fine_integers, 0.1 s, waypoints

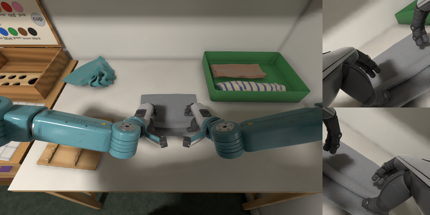R 487 -102 34, 27 21 -94, 96 0 27, 44, tips 15 17 125, 21 76 126, 4 76 126. L 487 31 33, 27 -21 -94, -96 0 -27, 44, tips 15 -18 124, 21 -76 125, 4 -76 125. Base. Head 0 52. Camera 166 0 520, 62 0 -78, 0 -100 0
48654,-10228,3352,21311,21843,5263,4413,1543,1726,12457,2132,7635,12569,399,7643,12557,48680,3073,3319,-21205,21910,-5264,4354,1455,-1770,12403,2143,-7612,12541,366,-7637,12541,0,0,0,0,9008

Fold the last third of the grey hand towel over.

50522,-10210,3268,21330,21844,5216,4402,1558,1702,12458,2128,7603,12567,403,7669,12553,50638,3073,3211,-21178,21928,-5165,4367,1478,-1836,12405,2140,-7622,12540,369,-7642,12537,1,0,-2,0,9095
